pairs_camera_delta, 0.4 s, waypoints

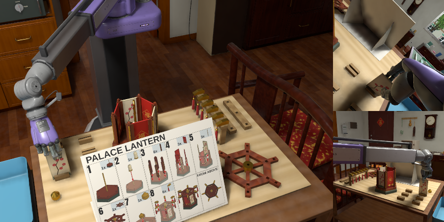R -377 140 1198, -1 75 66, 50 57 -65, 23, tips 15 28 122, 24 66 123, 6 66 123, -8 31 78, -18 32 70. Base. Camera 1803, -1 -77 -64

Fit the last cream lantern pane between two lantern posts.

position x=+0 y=+0 z=+0 grip=-16 thumb thumb_x=+1 thumb_y=+10 thumb_z=+0 index index_x=-2 index_y=-8 index_z=-2 middle middle_x=-2 middle_y=-5 middle_z=-1 ring ring_x=+0 ring_y=+0 ring_z=-1 little little_x=+1 little_y=+0 little_z=+0 | base forward=+0 left=+0 turn_left=+0.0
